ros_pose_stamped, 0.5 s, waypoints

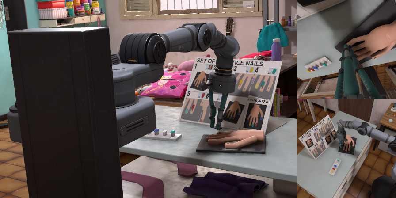R 717 36 58, -5 15 -99, 32 -93 -16, 15. Base. Camera -831 -757 577, 79 56 -23, 57 -82 -7
pose: {position: {x: 0.7174, y: 0.0361, z: 0.0582}, orientation: {x: -0.983, y: -0.165, z: 0.013, w: 0.077}}
gripper: {position: 0.0149}
base: {forward: 0.0000, left: 0.0000, turn_left: 0.000}

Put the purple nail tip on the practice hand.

pose: {position: {x: 0.7170, y: 0.0363, z: 0.0510}, orientation: {x: -0.983, y: -0.165, z: 0.012, w: 0.077}}
gripper: {position: 0.0112}
base: {forward: 0.0000, left: 0.0001, turn_left: 0.000}
